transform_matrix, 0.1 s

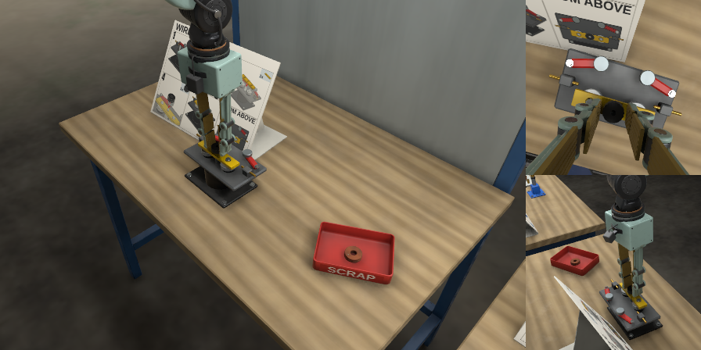R 860 -145 137, 0 0 -100, 15 -99 0, 40. Camera 350 -854 802, 51 54 -67, 73 -69 0
matrix: 0.988 0.153 -0.002 0.860 0.153 -0.988 0.000 -0.145 -0.002 0.000 -1.000 0.137; gripper: 0.040

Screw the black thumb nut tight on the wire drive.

matrix: 0.876 0.482 -0.002 0.860 0.482 -0.876 -0.001 -0.145 -0.002 0.000 -1.000 0.137
